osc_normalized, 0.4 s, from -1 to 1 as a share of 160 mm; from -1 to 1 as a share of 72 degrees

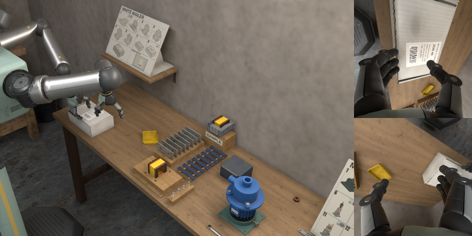R 479 -220 1006, 14 12 -98, -46 89 5, 109, tips 0 -65 145, 23 63 147, 0 63 147, -23 63 147. L 460 10 922, 37 1 -93, 93 -3 37, 62, tips 0 40 145, 23 -39 146, 0 -39 146, -23 -39 147. Base. Camera -492 -1600 2160, 60 55 -58, 69 -73 2

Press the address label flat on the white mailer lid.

[0.003, -0.006, -0.001, 0.000, 0.000, 0.000, -0.74, 0.000, 0.000, 0.000, 0.000, 0.000, 0.000, 0.000, 0.000, 0.000, 0.000, 0.000, 0.000, 0.228, -0.066, -0.111, -0.003, 0.101, 0.002, 0.03, 0.000, 0.000, 0.000, 0.000, 0.000, 0.000, 0.000, 0.000, 0.000, 0.000, 0.000, 0.000, 0.000, 0.000, 0.000]
